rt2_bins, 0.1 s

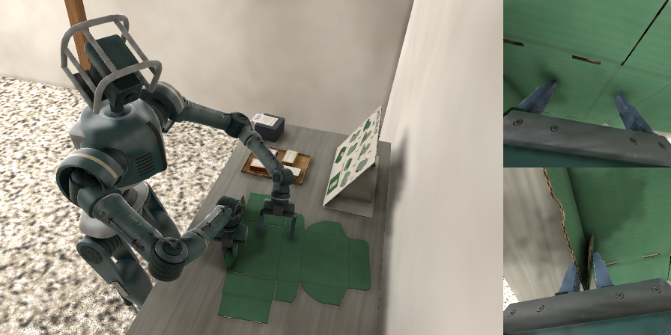R 391 -64 49, 0 0 -100, 100 8 0, 21. L 517 91 18, 5 -50 -86, 100 9 0, 100. Base. Camera 678 -942 1136, -19 76 -62, 97 26 2

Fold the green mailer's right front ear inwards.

0 128 128 129 128 127 129 186 128 128 128 128 128 128 23 128 128 128
